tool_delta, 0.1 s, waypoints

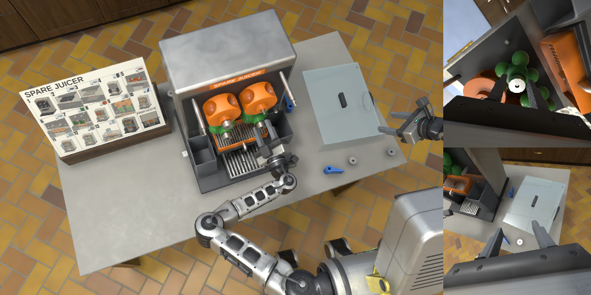R 539 1094 465, -46 76 45, 70 0 72, 60. L 134 1146 471, -32 0 95, -68 70 -23, 42. Base. Camera 1430, 0 95 33, 100 0 0

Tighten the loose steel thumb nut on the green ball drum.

R500500500 L499501500500500469500
